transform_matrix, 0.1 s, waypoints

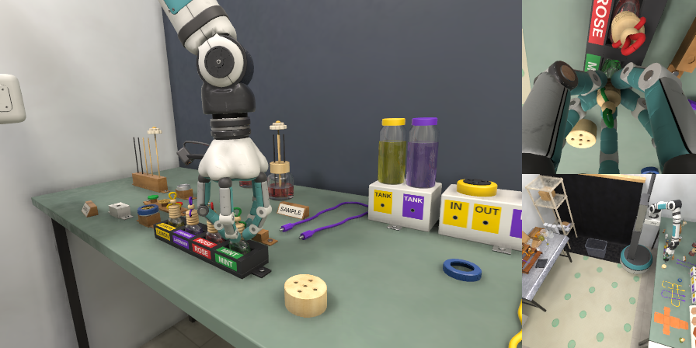R 354 -411 61, 0 0 -100, 75 -66 0, 18, tips 0 -17 145, 16 -5 145, 10 14 145, -10 13 145, -16 -5 145. Base. Camera 50 -743 249, 72 66 -21, 66 -75 -5
matrix: 0.659 0.752 -0.002 0.354 0.752 -0.659 0.000 -0.411 -0.002 -0.001 -1.000 0.061; gripper: 0.018; thumb: 0.000 -0.017 0.145; index: 0.016 -0.005 0.145; middle: 0.010 0.014 0.145; ring: -0.010 0.013 0.145; little: -0.016 -0.005 0.145
base: 0.000 0.000 0.000

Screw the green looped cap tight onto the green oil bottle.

matrix: 0.919 0.395 -0.003 0.354 0.395 -0.919 -0.001 -0.411 -0.003 -0.001 -1.000 0.061; gripper: 0.003; thumb: 0.000 -0.009 0.141; index: 0.005 -0.002 0.139; middle: 0.003 0.003 0.139; ring: -0.003 0.004 0.139; little: -0.004 -0.002 0.139
